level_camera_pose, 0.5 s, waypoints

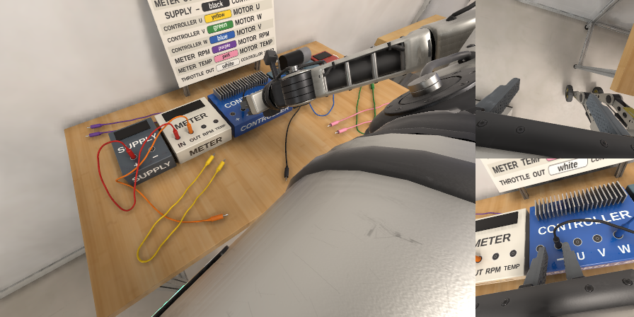R 33 375 471, -43 66 62, 82 0 57, 25. L -487 263 -177, -11 98 17, 83 0 56, 110. Base. Head -43 54. Camera 479, 0 81 58, 100 0 0
R508594368457566562582500557025 L378566206489598517583500556110 B500500500 E500500

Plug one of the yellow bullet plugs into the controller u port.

R501584355457587523549501587025
